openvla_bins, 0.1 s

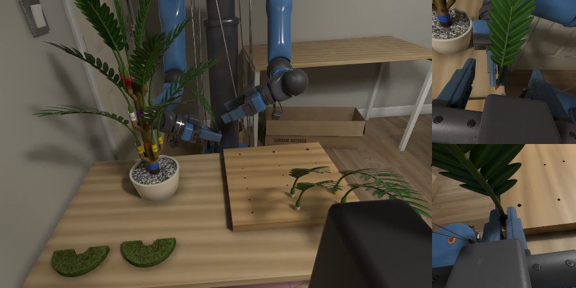R 4 -28 899, 93 25 26, 9 55 -83, 10. L 38 -104 843, -86 34 39, 14 -56 81, 76. Base. Camera 1264, -6 -84 -55

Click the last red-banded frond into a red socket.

128 128 128 128 128 128 1 131 120 122 128 126 130 205 128 128 128
